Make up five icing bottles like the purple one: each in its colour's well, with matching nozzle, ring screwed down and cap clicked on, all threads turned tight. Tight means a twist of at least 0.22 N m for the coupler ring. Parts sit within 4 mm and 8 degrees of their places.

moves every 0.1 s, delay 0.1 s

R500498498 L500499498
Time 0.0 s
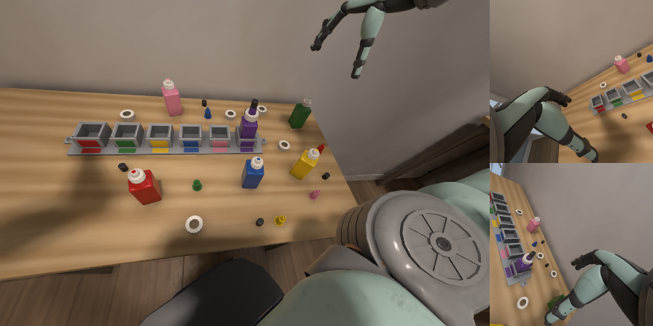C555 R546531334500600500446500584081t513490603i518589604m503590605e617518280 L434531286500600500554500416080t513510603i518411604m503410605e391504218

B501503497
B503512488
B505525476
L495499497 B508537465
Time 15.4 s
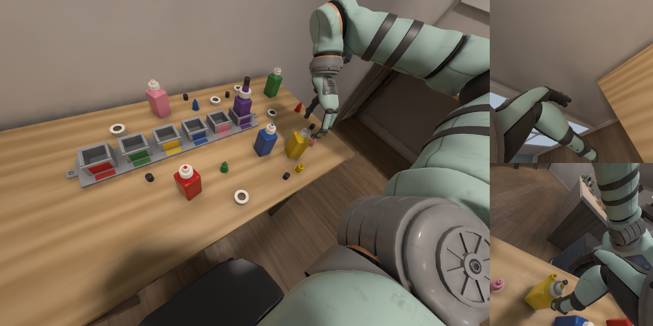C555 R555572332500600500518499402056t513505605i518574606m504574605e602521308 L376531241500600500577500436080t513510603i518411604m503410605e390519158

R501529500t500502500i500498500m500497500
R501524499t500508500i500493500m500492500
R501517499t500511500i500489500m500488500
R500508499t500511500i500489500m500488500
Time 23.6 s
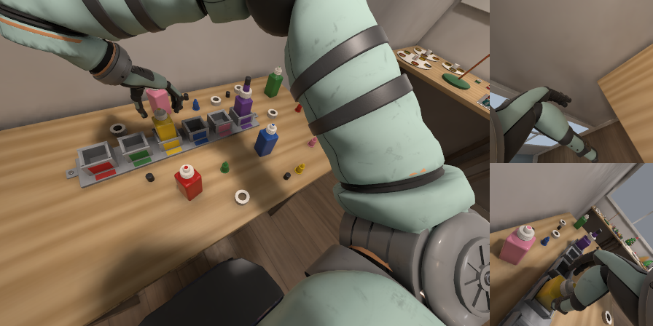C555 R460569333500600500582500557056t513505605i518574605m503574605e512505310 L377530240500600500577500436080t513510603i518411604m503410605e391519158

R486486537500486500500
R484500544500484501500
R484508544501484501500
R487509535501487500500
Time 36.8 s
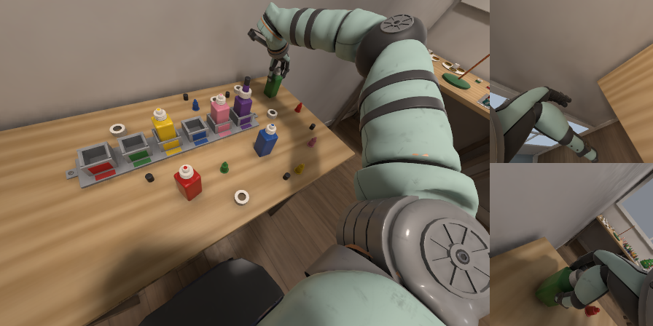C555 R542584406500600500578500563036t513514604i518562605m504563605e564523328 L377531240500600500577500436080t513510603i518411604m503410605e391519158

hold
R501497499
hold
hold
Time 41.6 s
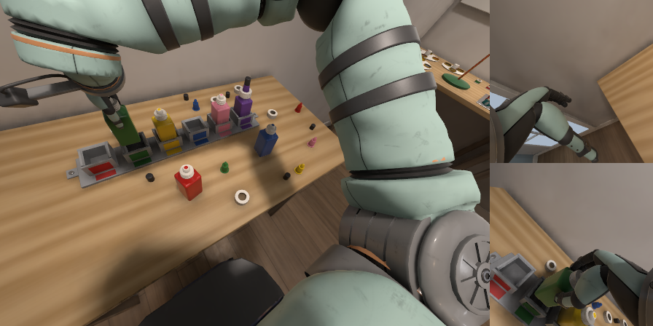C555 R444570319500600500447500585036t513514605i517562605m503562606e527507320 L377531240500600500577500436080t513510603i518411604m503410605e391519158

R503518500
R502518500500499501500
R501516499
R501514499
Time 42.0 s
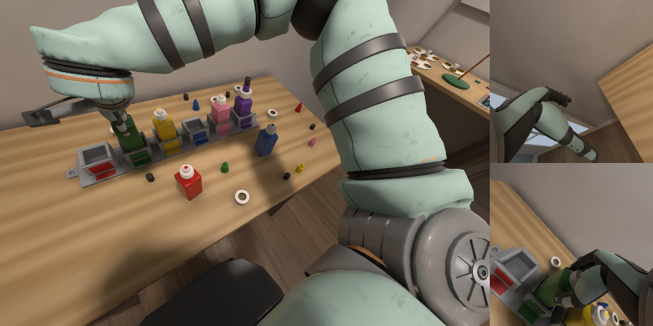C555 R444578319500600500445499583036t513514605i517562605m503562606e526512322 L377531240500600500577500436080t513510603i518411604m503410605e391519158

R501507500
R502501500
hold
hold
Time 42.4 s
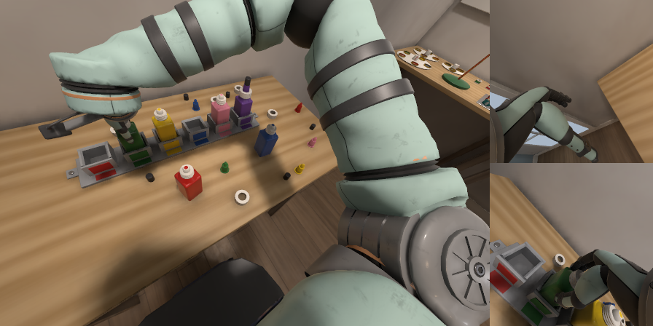C555 R444582319500600500445499583036t513514605i517562605m503562606e525513322 L377531240500600500577500436080t513510603i518411604m503410605e391519158

Rt500516497i500490498m500493498
Rt500506499i500497499m500498499
Rt500499500i500501500m500501500
Rt500499500i500501500m500501500
Rt500499500i500502500m500502500
Rt500498500i500502500m500502500
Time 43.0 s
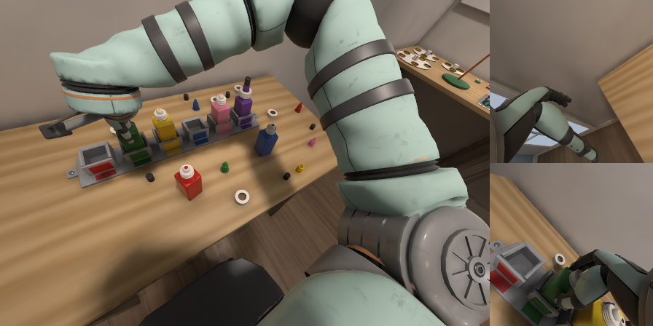C555 R444582319500600500445499583040t513511605i518564605m503564606e525513322 L377531240500600500577500436080t513510603i518411604m503410605e391519158

Rt500495500i500506500m500506500
Rt500494500i500507500m500507500
Rt500497500
hold
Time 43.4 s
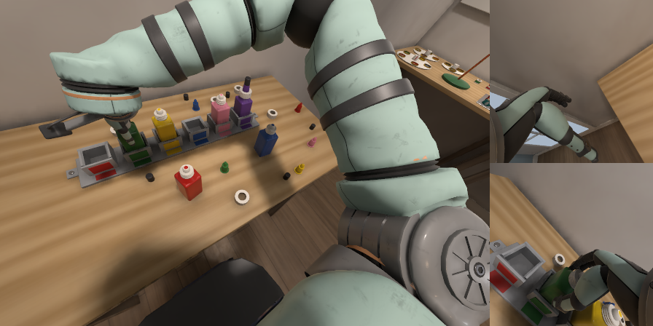C555 R444582320500600500445499583051t513507605i518570605m503570606e525513322 L377531240500600500577500436080t513510603i518411604m503410605e391519158

hold
hold
R501487499t500498500i500502500m500502500
R502475499499501499500
R505467497500504499500i500502500
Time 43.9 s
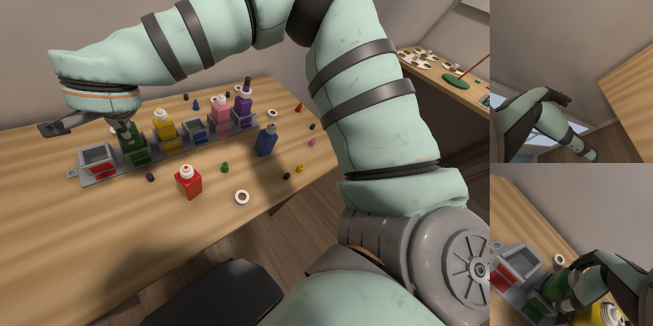C555 R444580319499600500445500583053t513506605i518572605m503572606e526512322 L377531240500600500577500436080t513510603i518411604m503410605e391519158

R509464494500508500500
R514471492500512500500
R517480490500515500500
R518488489500517500500
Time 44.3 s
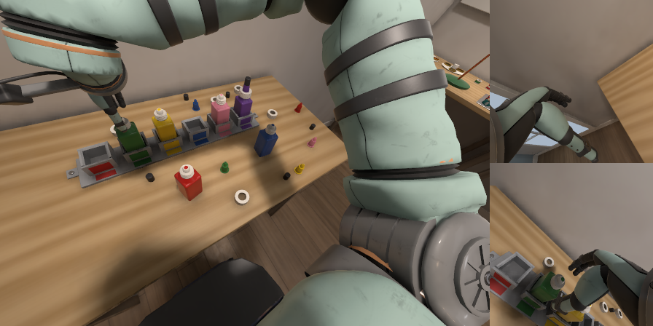C555 R448565317500600500457500590056t513505605i518574605m503574606e528502317 L377531240500600500577500436080t513510603i518411604m503410605e391519158

R518494488500518500500
R518498488500518499500
R519500488500518499500
R519500488500518500500
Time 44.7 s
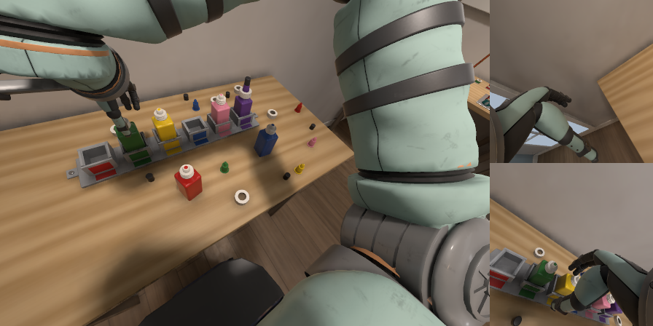C555 R456563312500600500483500599056t513505605i518574605m503574606e527497313 L377531241500600500577500436080t513510603i518411604m503410605e391519158

R519501488500517500500
R518501489500517499500
R518501489500518499500
R518501488500518500500
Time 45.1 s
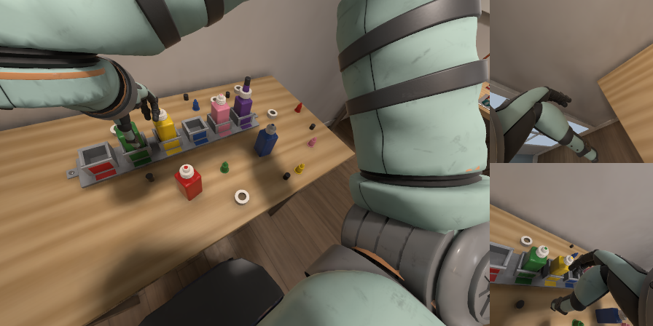C555 R463564307500600500507500600056t513505605i518574605m503574606e526495312 L377531241500600500577500436080t513510603i518411604m503410605e391519158

R518501488500517500500
R519501488500517499500
R519501488500518500500
R519502488500518500500
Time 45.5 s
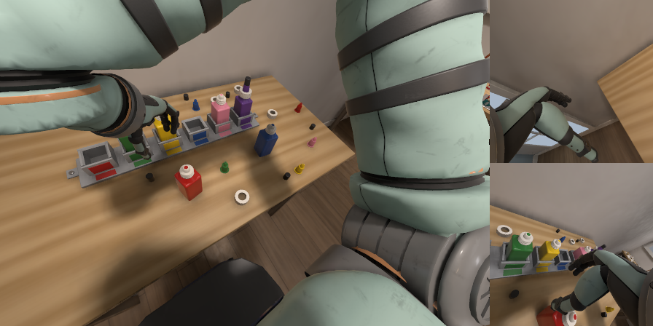C555 R471565301500600500537500593056t513505605i518574605m503574606e524495310 L377531241500600500577500436080t513510603i518411604m503410605e391519158

R518502489499517499500
R517501489499517499500
R517501489500516500500
R514501491500512500500
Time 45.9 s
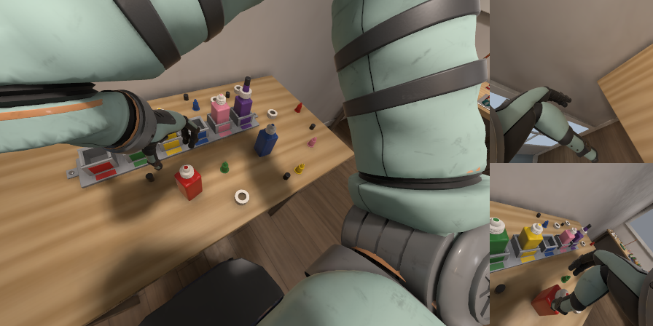C555 R478567297500600500558500582056t513505605i518574605m503574606e524495311 L377531241500600500577500436080t513510603i518411604m503410605e391519158

R509500495500508500500
R505499497
R502499499500501500500
hold
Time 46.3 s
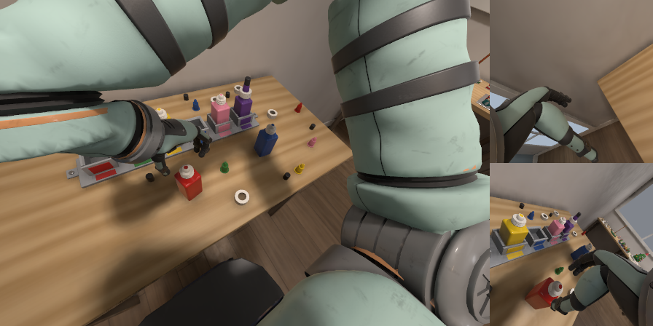C555 R482567294500600500568500573056t513505605i518574605m503574606e524496311 L377531241500600500577500436080t513510603i518411604m503410605e391519158

hold
R502509500499500500500
R502520500
R502527500
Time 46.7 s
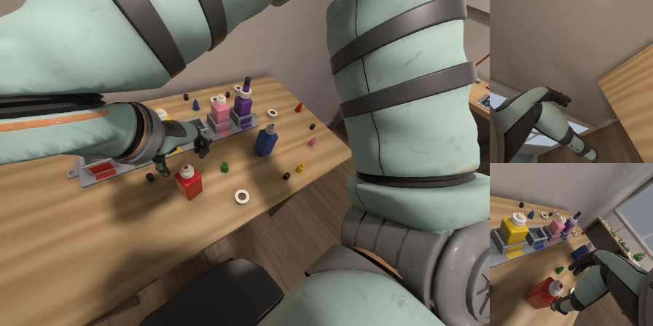C555 R482570295500600499568500573056t513505605i518574605m503574606e522500313 L377531241500600500577500436080t513510603i518411604m503410605e391519158

R502529499t500502500i500498500m500497500
R501524499t500508500i500492500m500491500
R501517499t500511500i500488500m500488500e493516506
R502508500t500511500i500489500m500488500e497512505
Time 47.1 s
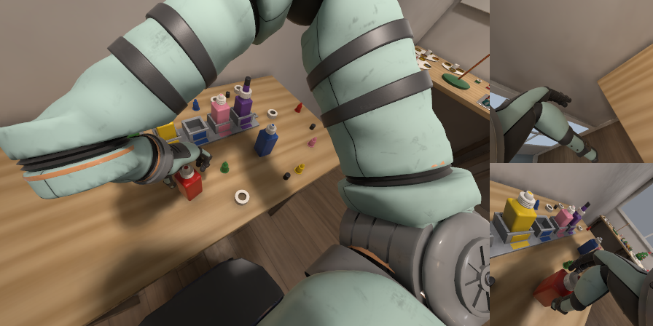C555 R482582294501600499568500573047t513509605i518569605m503568606e518507316 L377531241500600500577500436080t513510603i518411604m503410605e391519158

R502502500t500509500i500495500m500500499e500505503
Rt500502499m500499499
Rt501510498i500494498m501496498
Rt501517496i500488497m501492498
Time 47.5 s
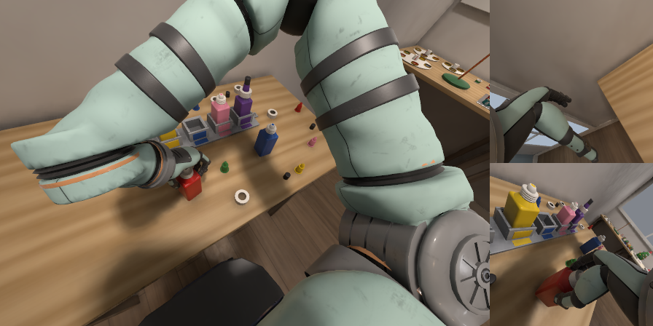C555 R482583294500600499568500573039t513513605i518564606m503565605e518508317 L377530240500600500577500436080t513510603i518411604m503410605e391519158

Rt501520496i500487497
Rt501520496i499486498m500491499
hold
R501497499m500492498
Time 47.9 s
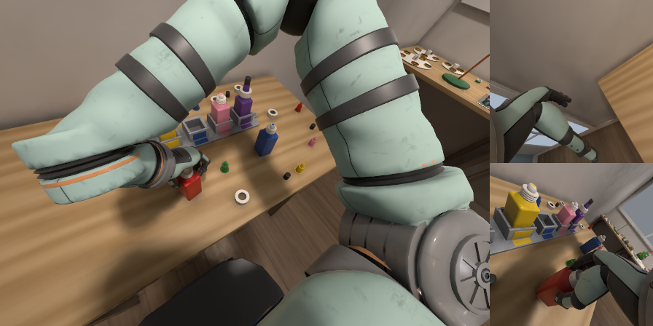C555 R482583294500600499568500573036t513514604i518562605m504563605e518508316 L377530240500600500577500436080t513510603i518411604m503410605e391519158

R499487500501498501500t502521496
R495474502501495501500
R487467503500490500500
R479466504500485500500
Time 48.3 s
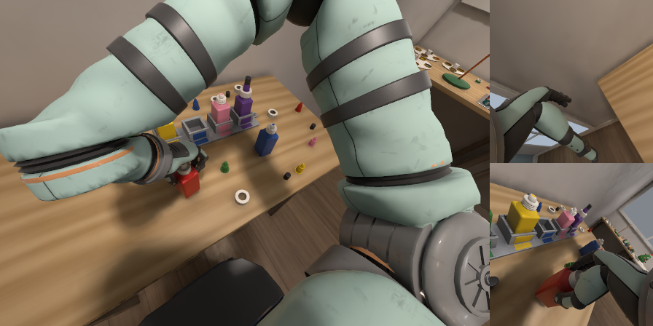C555 R480576295500600500564500577036t513514605i517562606m503562605e520501313 L377530240500600500577500436080t513510603i518411604m503410605e391519158

R475471506500482500500
R474477507500481500500
R474481507501481500500
R474483506501481501500
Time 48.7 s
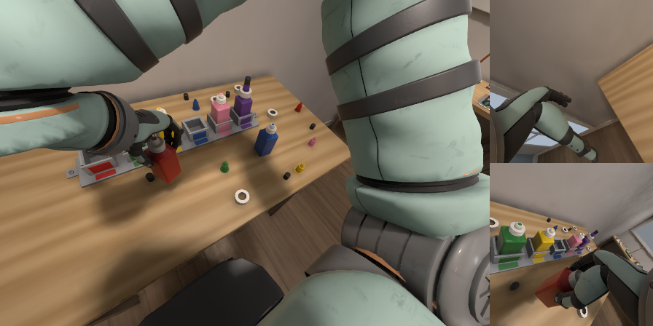C555 R468565298500600500541500591036t513514605i517562606m503562605e520494307 L377530240500600500577500436080t513510603i518411604m503410605e391519158

R474485506500481501500
R475487506500481501500
R475489506500481501500
R474490507500481501500
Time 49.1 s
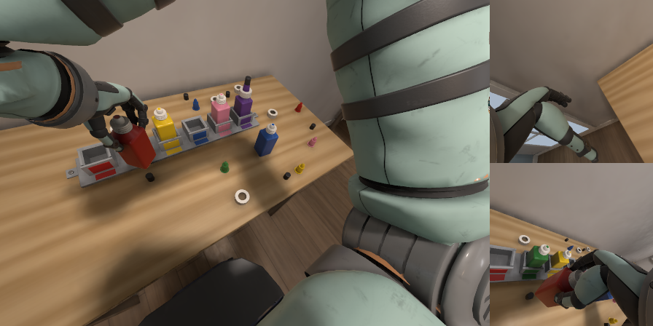C555 R458560300500600500517500599036t513514605i517562606m503562605e519493305 L377530240500600500577500436080t513510603i518411604m503410605e391519158

R474491507500481501500
R474492506500481501500
R474495506500481501500
R474497506500481501500
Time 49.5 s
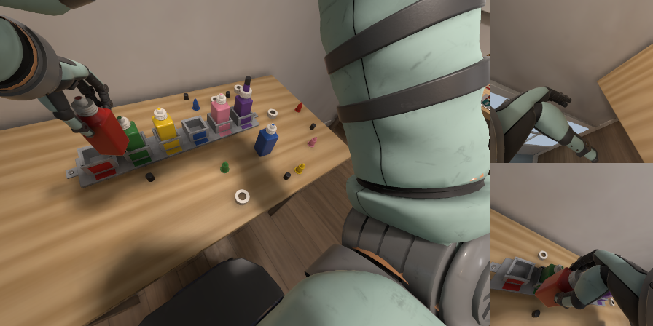C555 R444556304500600500484500599036t513514605i517562606m503562605e517495306 L377530240500600500577500436080t513510603i518411604m503410605e391519158

R474501507500481501500
R475507507500481501500
R477516505500483501500
R481524504500486501500
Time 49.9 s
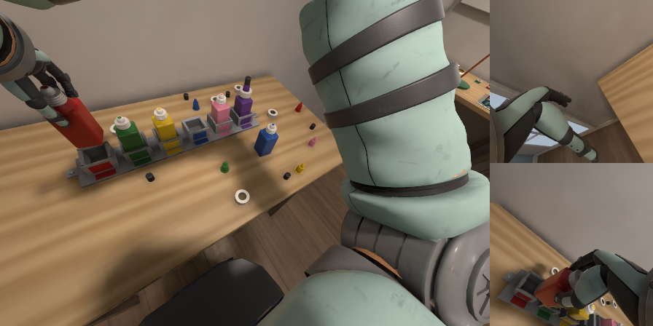C555 R432558307500600500457500590036t513514605i517562606m503562605e513501308 L377530240500600500577500436080t513510603i518411604m503410605e391519158

R489526503500491501500
R496522501500496501500
R500512499
hold
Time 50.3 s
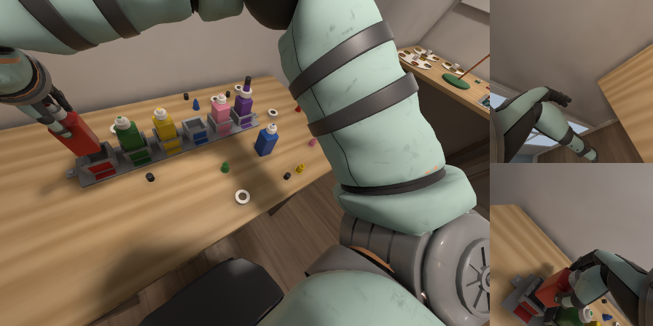C555 R428569308500600501447500585036t513514605i517562606m503562605e510507310 L377530240500600500577500436080t513510603i518411604m503410605e391519158

hold
hold
R501503501499497500500
R500508502499496500500
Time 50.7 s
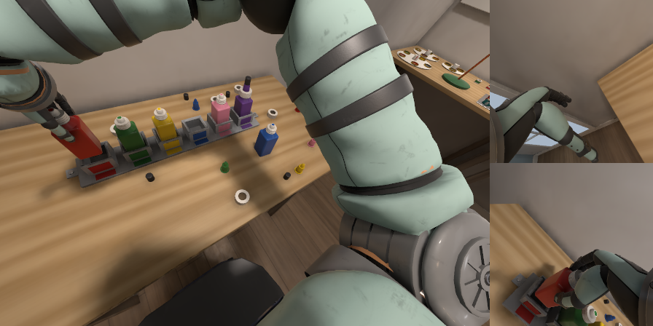C555 R427570308500600500446500584036t513514605i517562606m503562605e510508311 L377530240500600500577500436080t513510603i518411604m503410605e391519158

R501511501
R501512500500499500500t500521495m500493498e498513506
R501513499e496513504
R502513499
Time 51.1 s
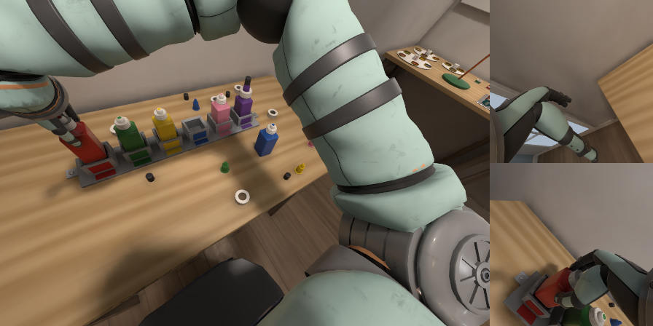C555 R427576309500600500443500582036t513514605i517562606m503562605e509512313 L377531240500600500577500436080t513510603i518411604m503410605e391519158

R502512499
R501509500
R501505500
hold
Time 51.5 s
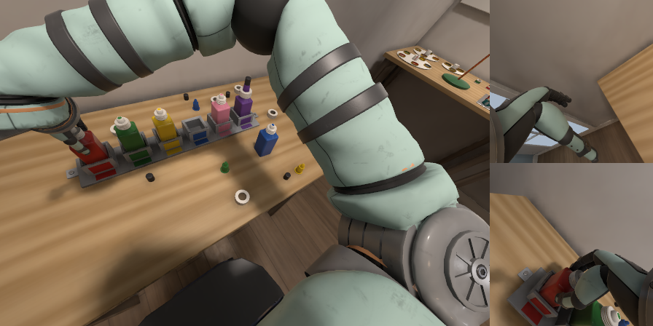C555 R427581308500600500443500582036t512514604i517562606m503562605e509515314 L377531240500600500577500436080t513510603i518411604m503410605e391519158

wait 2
Rt502516497i500490498m500495499
Rt501505500i500497500m500498500
Rt500499500i500501500m500501500
Rt500499500i500501500m500501500
Rt500499500i500502500m500502500
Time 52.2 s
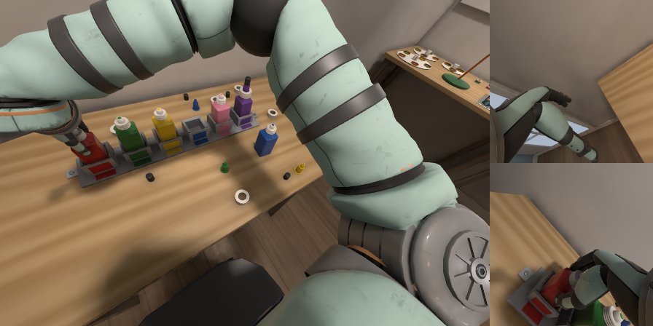C555 R427581309500600500443500582040t512511605i517564606m503564606e508515314 L377531240500600500577500436080t513510603i518411604m503410605e391519158

Rt500499500i500502500m500503500
Rt500496500i500507500m500506500
Rt500494500i500508500m500507500
Rt501496500
Rt501499500i500502500
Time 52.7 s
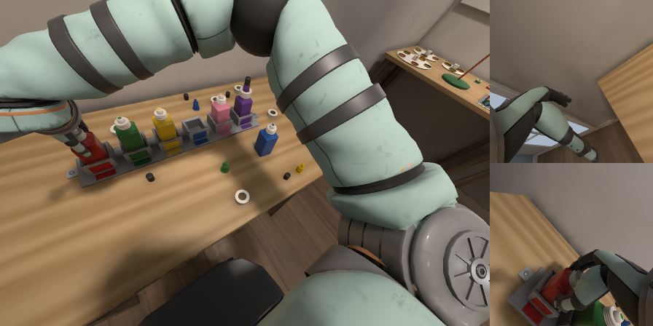C555 R427581309500600500443500582051t512507605i517571606m503570606e508515314 L377531240500600500577500436080t513510603i518411604m503410605e391519158

hold
hold
R503486500t500498500i500502500m501502500
R506473500500502500500
R515464502500507500500
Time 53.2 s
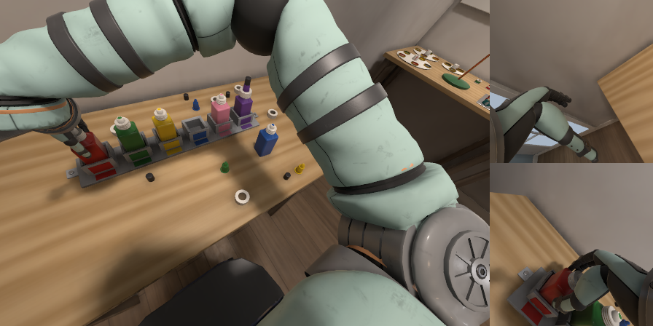C555 R428578309500600500444500583054t513506605i517573606m503573606e510511313 L377531240500600500577500436080t513510603i518411604m503410605e391519158

R524461505500511500500
R532467507500514500500
R538477507500517500500
R540486508500519499500
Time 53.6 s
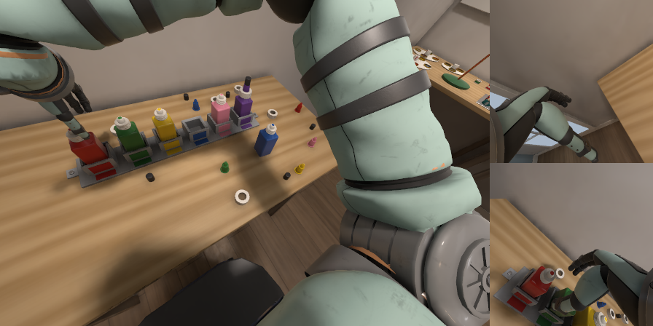C555 R436565311499600500456500590056t513505605i517574606m504574606e517503313 L377531240500600500577500436080t513510603i518411604m503410605e391519158

R540493509500519499500
R540497509500519499500
R540500508500519499500
R540501508500519499500
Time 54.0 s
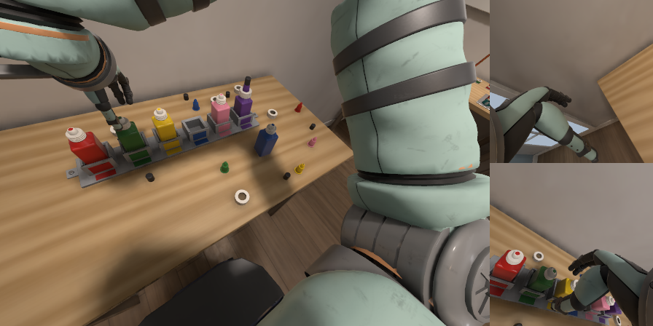C555 R455561315499600500487500599056t513505605i517574606m504574606e529496314 L377531240500600500577500436080t513510603i518411604m503410605e391519158

R540502509500518499500
R540502509500518500500
R540502509500519500500
R540502509500519499500
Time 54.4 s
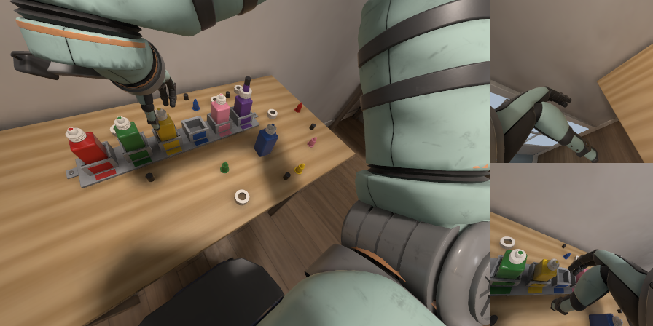C555 R470562318499600500510501599056t513505605i517574606m504574606e537495315 L377531240500600500577500436080t513510603i518411604m503410605e391519158

R540502508500519499500
R540503508500519499500
R540503508500519499500e522505505
R540502508500519499500
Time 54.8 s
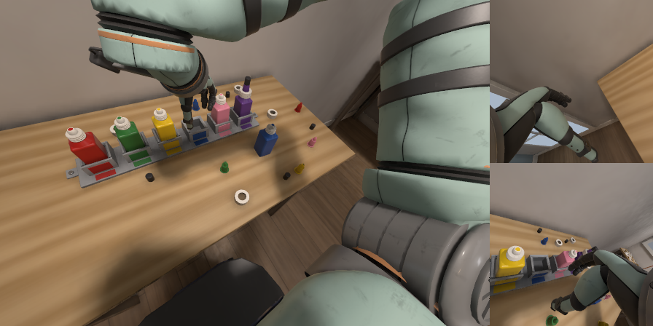C555 R489564322499600500541501591056t513505605i517574606m504574606e550496317 L377531240500600500577500436080t513510603i518411604m503410605e391519158

R540502509500518499500
R540502509500518499500
R540503508500519499500
R540503508500519499500
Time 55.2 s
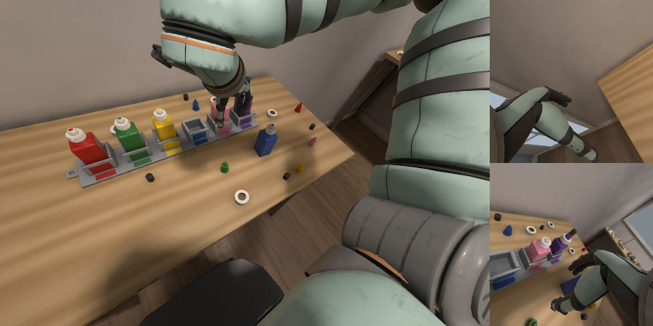C555 R506565326499600500565501576056t513505605i517574606m504574606e562498317 L377531241500600500577500436080t513510603i518411604m503410605e391519158

R540502509500519499500
R538502509501518500500
R536502507501517500500
R529501505500513499500
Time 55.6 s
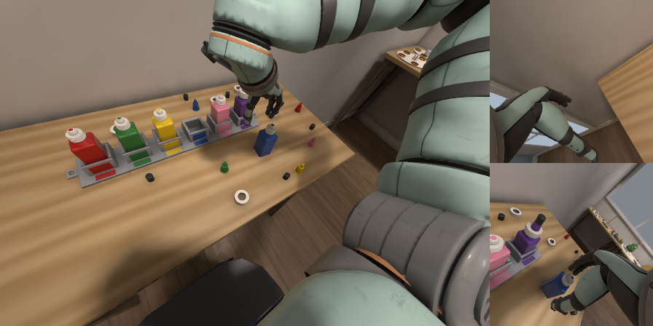C555 R521567330499600500581501558056t513505605i517574606m504574606e572500316 L377531241500600500577500436080t513510603i518411604m503410605e391519158

R519500504500509499500
R510500502
hold
hold
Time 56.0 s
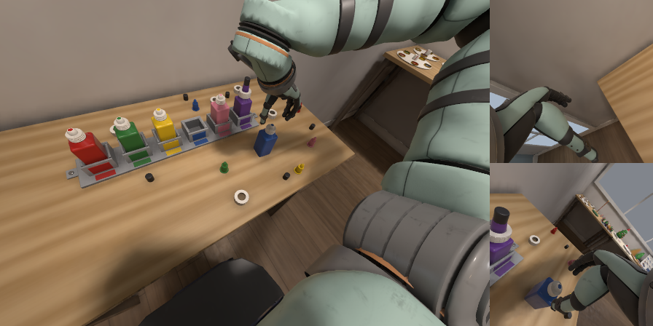C555 R530567332500600500589500546056t513505605i517574606m504574606e579502314 L377531241500600500577500436080t513510603i518411604m503410605e391519158

hold
hold
R500509499500501500500
R500520500
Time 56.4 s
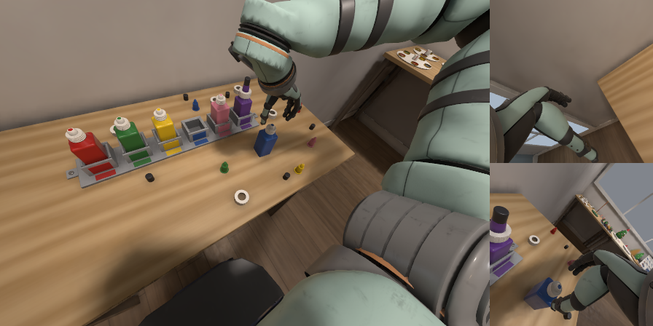C555 R529569331500600500589500546056t513505605i517574606m504574606e578503315 L377531241500600500577500436080t513510603i518411604m503410605e391519158

R500526500
R500528500t500502500m500497500
R501524499t500508500i500495500m500491500
R501517499t500511500i500491500m500488500
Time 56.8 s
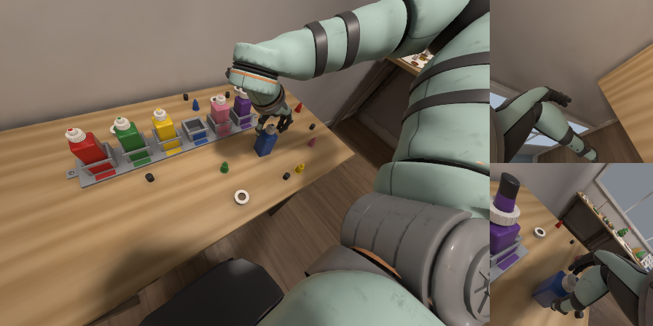C555 R529581331500600500589500545052t513507605i517573606m504570606e575508319 L377531241500600500577500436080t513510603i518411604m503410605e391519158

R501508499t500511500m500488500
Rt500509500i500490500m500497500
Rt500502499i500499499m500499499
Rt500510498i500496499m500496498
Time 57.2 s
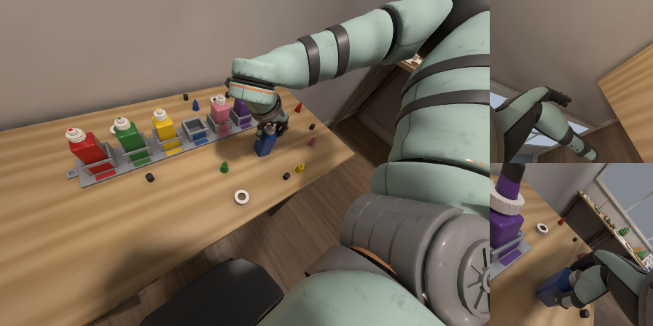C555 R529584332500600500589500545039t513513605i517565606m504564606e575509320 L377531241500600500577500436080t513510603i518411604m503410605e391519158

Rt501518496i500491498m500493498
R501499500t501519496i500490498m500492498
Rt501521495i500487497m500489497
hold
R501497499m500490498
R499487499500498500500
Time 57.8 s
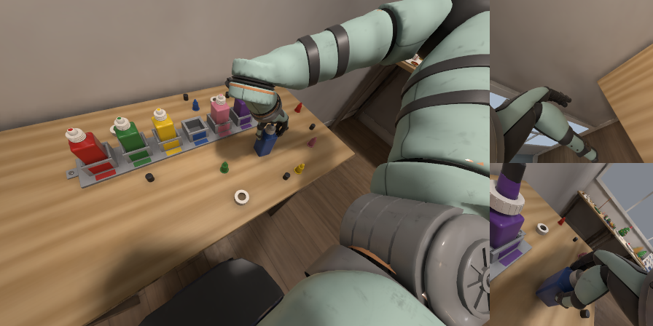C555 R529584332500600500589500545036t513515604i518563605m504563605e575509320 L377531241500600500577500436080t513510603i518411604m503410605e391519158

R496475500500495500500
R490469501500490500500
R484468502500485500500
R482472502500483500500
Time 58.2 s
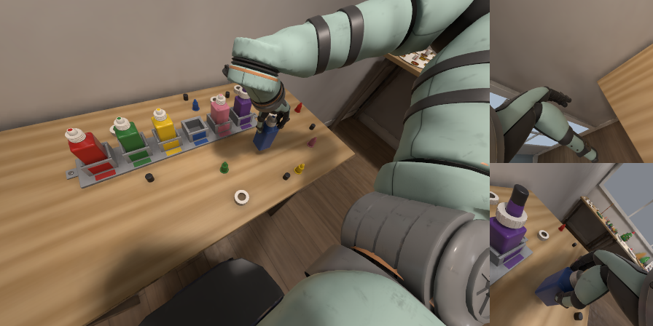C555 R526574332500600500583500555036t513515604i518563605m504563606e575503317 L377531240500600500577500436080t513510603i518411604m503410605e391519158

R482477503500482500500
R481481503501482500500
R481484502501482500500
R482485502500482500500
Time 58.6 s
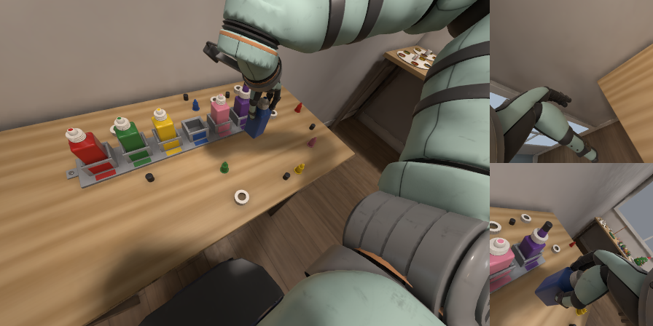C555 R517564334500600500565500576036t513515604i518563605m504563606e573499315 L377531241500600500577500436080t513510603i518411604m503410605e391519158

R482486503500482501500
R481487503500482501500
R482488503500482500500
R482489503500482500500
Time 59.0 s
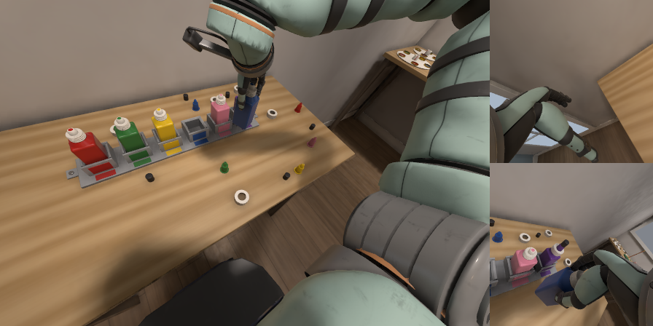C555 R509560335500600500545500589036t513515604i518563605m504563606e571498314 L377531241500600500577500436080t513510603i518411604m503410605e391519158

R482489502500482501500
R482490502500482501500
R482490503500482501500
R482491503500482501500
